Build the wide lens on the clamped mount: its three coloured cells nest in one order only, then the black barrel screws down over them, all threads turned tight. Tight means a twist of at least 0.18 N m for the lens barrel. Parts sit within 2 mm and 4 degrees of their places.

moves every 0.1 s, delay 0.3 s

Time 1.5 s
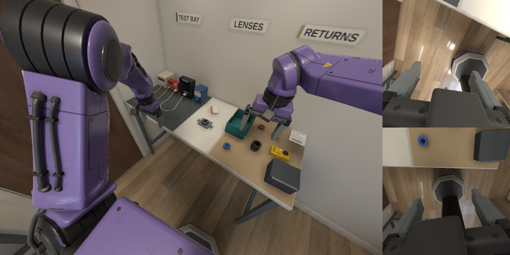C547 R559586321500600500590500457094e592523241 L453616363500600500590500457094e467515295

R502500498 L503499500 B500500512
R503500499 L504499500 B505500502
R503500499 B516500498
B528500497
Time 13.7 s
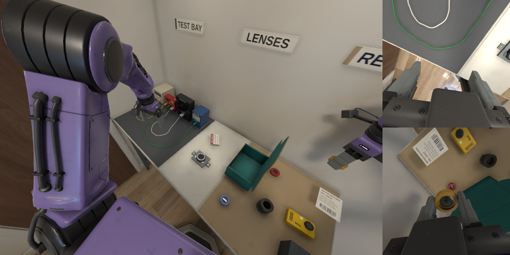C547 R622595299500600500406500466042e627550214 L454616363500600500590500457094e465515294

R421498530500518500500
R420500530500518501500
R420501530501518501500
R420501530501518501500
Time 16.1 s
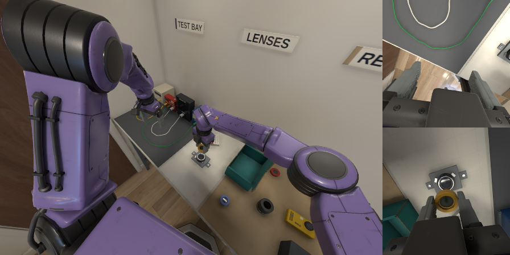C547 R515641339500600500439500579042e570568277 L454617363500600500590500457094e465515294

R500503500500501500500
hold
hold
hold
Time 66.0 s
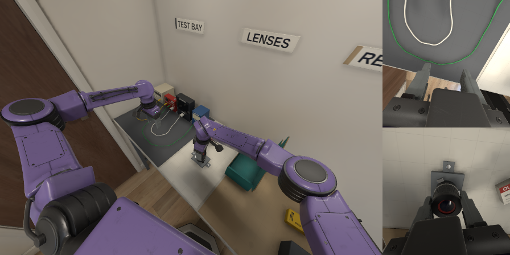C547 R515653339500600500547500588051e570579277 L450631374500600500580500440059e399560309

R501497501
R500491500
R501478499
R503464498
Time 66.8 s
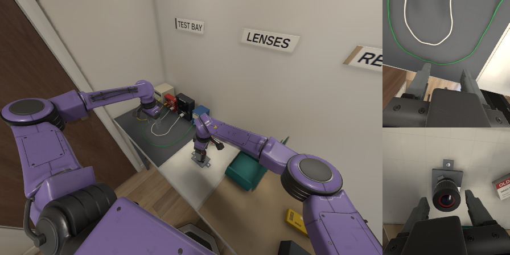C547 R516647339500600500548500588071e571576277 L450631374500600500580500440059e399560310

R524454488
R520467490
R513480493
hold
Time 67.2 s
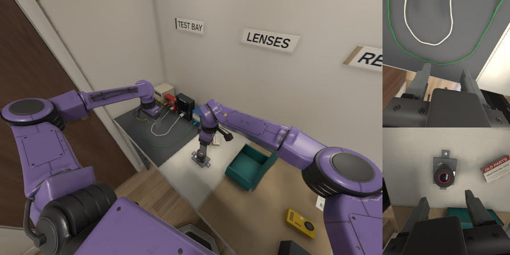C547 R520630337500600501547499588071e579565275 L450631374500600500580500440059e399560310

hold
hold
hold
hold
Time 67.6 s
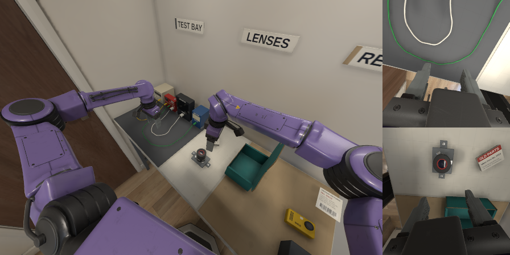C547 R526619334500600500547500588071e584560272 L450631375500600500580500440059e399560310

hold
hold
hold
hold
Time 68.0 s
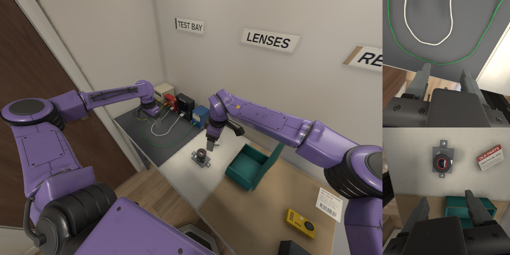C547 R526619333500600500547500588071e584560272 L450631375500600500580500440059e399560310

hold
hold
hold
hold
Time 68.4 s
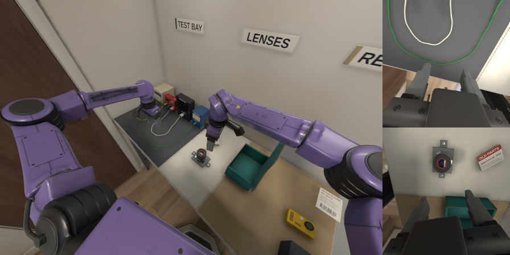C547 R526619333500600500547500588071e584560272 L450631374500600500580500440059e399560310

done
